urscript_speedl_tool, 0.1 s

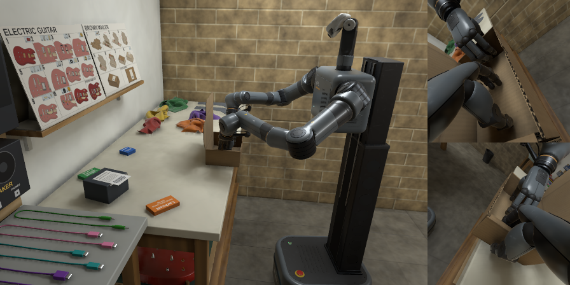R 109 593 1533, 0 100 1, -18 1 -98, 17, tips 18 34 123, 25 62 125, 6 72 124, -14 68 121. L 72 606 1378, -8 100 1, -1 1 -100, 69, tips 16 -3 124, 27 -86 124, 6 -91 124, -17 -92 121. Base. Camera 1465, 1 37 93, 100 -2 0

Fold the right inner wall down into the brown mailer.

speedl(in_tool([0.005, -0.010, -0.010, 0.00, 0.00, 0.00]), a=5) # right
rq_move(255) # right
set_thumb([0.020, 0.132, -0.056]) # right
set_index([-0.002, -0.078, -0.024]) # right
set_middle([0.000, -0.041, -0.012]) # right
set_ring([0.001, -0.031, -0.007]) # right
speedl(in_tool([-0.004, -0.010, 0.001, 0.00, 0.00, 0.00]), a=5) # left
rq_move(66) # left
set_thumb([0.000, 0.000, 0.000]) # left
set_index([0.000, 0.000, 0.000]) # left
set_middle([0.000, 0.000, 0.000]) # left
set_ring([0.000, 0.000, 0.000]) # left
set_base([0.000, 0.000, 0.00])
